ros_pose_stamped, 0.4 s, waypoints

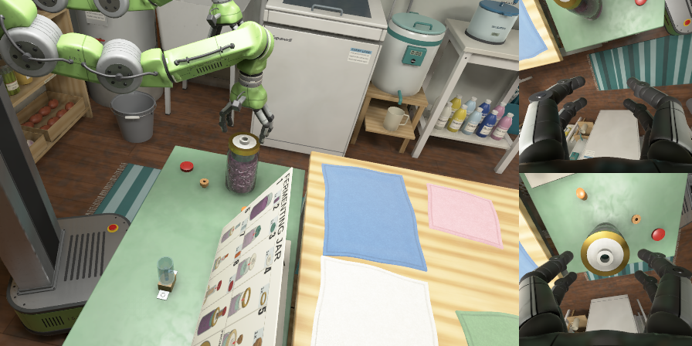R 616 -225 212, 1 1 -100, -83 56 -1, 93, tips 18 -54 146, 18 55 146, -18 54 146, -18 -55 146. L 617 9 329, 22 -12 -97, -76 60 -24, 60, tips 18 38 147, 18 -37 146, -18 -37 146, -18 37 146. Base. Camera 384 -1029 802, 25 70 -66, 96 -25 11
right_pose: {position: {x: 0.6157, y: -0.2253, z: 0.2123}, orientation: {x: -0.467, y: 0.884, z: 0.000, w: 0.006}}
right_gripper: {position: 0.0925}
right_thumb: {thumb_x: 0.0182, thumb_y: -0.0540, thumb_z: 0.1462}
right_index: {index_x: 0.0184, index_y: 0.0545, index_z: 0.1461}
right_middle: {middle_x: -0.0184, middle_y: 0.0545, middle_z: 0.1464}
right_ring: {ring_x: -0.0184, ring_y: -0.0548, ring_z: 0.1460}
left_pose: {position: {x: 0.6165, y: 0.0091, z: 0.3294}, orientation: {x: -0.435, y: 0.892, z: -0.101, w: 0.073}}
left_gripper: {position: 0.0596}
left_thumb: {thumb_x: 0.0184, thumb_y: 0.0383, thumb_z: 0.1470}
left_index: {index_x: 0.0184, index_y: -0.0373, index_z: 0.1461}
left_middle: {middle_x: -0.0184, middle_y: -0.0373, middle_z: 0.1461}
left_ring: {ring_x: -0.0184, ring_y: 0.0373, ring_z: 0.1461}
base: {forward: 0.0000, left: 0.0000, turn_left: 0.000}

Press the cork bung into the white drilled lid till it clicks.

right_pose: {position: {x: 0.6152, y: -0.2259, z: 0.2166}, orientation: {x: -0.483, y: 0.876, z: 0.001, w: 0.005}}
right_gripper: {position: 0.0861}
right_thumb: {thumb_x: 0.0182, thumb_y: -0.0500, thumb_z: 0.1462}
right_index: {index_x: 0.0184, index_y: 0.0495, index_z: 0.1461}
right_middle: {middle_x: -0.0184, middle_y: 0.0494, middle_z: 0.1464}
right_ring: {ring_x: -0.0184, ring_y: -0.0488, ring_z: 0.1460}
left_pose: {position: {x: 0.6167, y: 0.0090, z: 0.3292}, orientation: {x: -0.435, y: 0.892, z: -0.101, w: 0.073}}
left_gripper: {position: 0.0603}
left_index: {index_x: 0.0184, index_y: -0.0376, index_z: 0.1462}
left_middle: {middle_x: -0.0184, middle_y: -0.0376, middle_z: 0.1462}
left_ring: {ring_x: -0.0184, ring_y: 0.0376, ring_z: 0.1462}
base: {forward: -0.0001, left: 0.0000, turn_left: 0.000}
